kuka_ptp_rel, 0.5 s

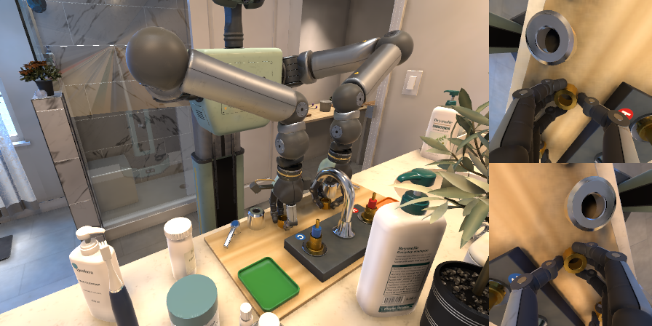R joints 106 23 -115 114 -65 10 21, 435 -75 32, -7 3 -100, -93 37 8, 29, tips 0 -18 143, 23 11 143, 0 28 147, -23 13 144. L joints 107 24 -117 114 -65 11 19, 436 92 33, -8 -2 -100, 93 36 -9, 28, tips 0 18 143, 23 -14 144, 0 -29 147, -23 -11 143. Torso joints 756. Base. Camera 863 -468 467, -77 48 -41, 53 85 -1

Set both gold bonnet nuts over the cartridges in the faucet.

R: PTP_REL {A1 5.56, A2 1.57, A3 4.40, A4 2.14, A5 -3.97, A6 6.45, A7 1.36}
R: GRIP(13.9)
R: SET_thumb({thumb_x 0.0, thumb_y 1.0, thumb_z -0.3})
R: SET_index({index_x 0.0, index_y 0.8, index_z 1.2})
R: SET_middle({middle_x 0.0, middle_y -0.8, middle_z -0.9})
L: PTP_REL {A1 4.37, A2 1.31, A3 3.29, A4 1.78, A5 -3.13, A6 4.90, A7 0.98}
L: GRIP(13.6)
